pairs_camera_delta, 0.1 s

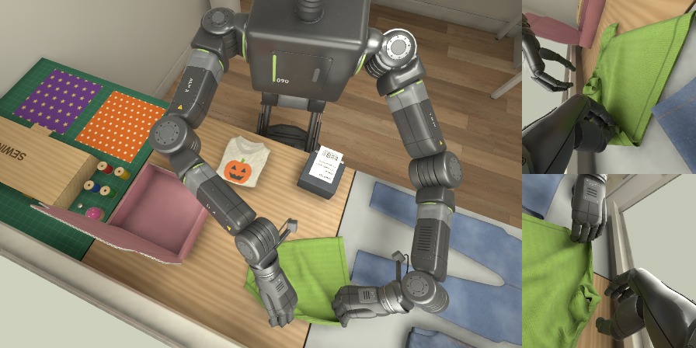R 34 317 597, -19 63 76, 65 66 -38, 40, tips 15 19 125, 21 74 126, 4 74 126, -13 75 122, -28 76 109. L 230 374 647, -12 79 60, 97 23 -10, 0, tips 17 -49 120, 22 -60 126, 4 -54 124, -12 -48 120, -28 -53 110. Base. Camera 779, -1 -37 -93

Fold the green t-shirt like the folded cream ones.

R: position x=+11 y=+27 z=+14 rotation rx=-1.9 ry=-5.2 rz=-3.8 grip=-3 thumb thumb_x=+0 thumb_y=+1 thumb_z=+0 index index_x=+0 index_y=-1 index_z=+0 middle middle_x=+0 middle_y=+0 middle_z=+0 ring ring_x=+0 ring_y=+0 ring_z=+0 little little_x=+0 little_y=+0 little_z=+0 | L: position x=+0 y=+0 z=+0 thumb thumb_x=+3 thumb_y=-23 thumb_z=-13 index index_x=-2 index_y=+22 index_z=-9 middle middle_x=+1 middle_y=+8 middle_z=-4 ring ring_x=+0 ring_y=+0 ring_z=+0 little little_x=+0 little_y=+0 little_z=+0 | base forward=+0 left=+0 turn_left=+0.0
